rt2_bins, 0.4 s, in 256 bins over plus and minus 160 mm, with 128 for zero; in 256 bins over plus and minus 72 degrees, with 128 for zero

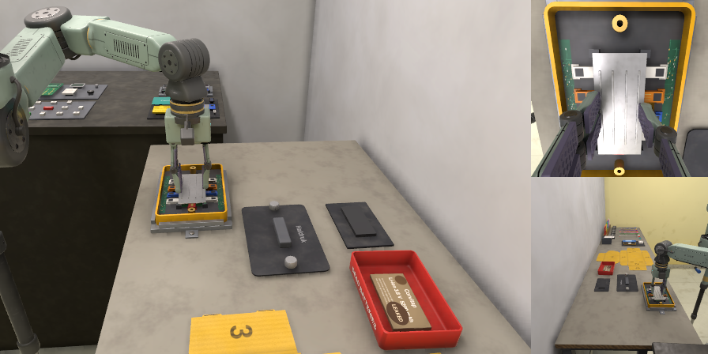R 536 122 50, 0 0 -100, 100 -1 0, 41. Base. Camera 566 -630 459, 14 87 -47, 99 -14 3

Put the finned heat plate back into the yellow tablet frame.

0 128 128 126 128 128 128 179 128 128 128
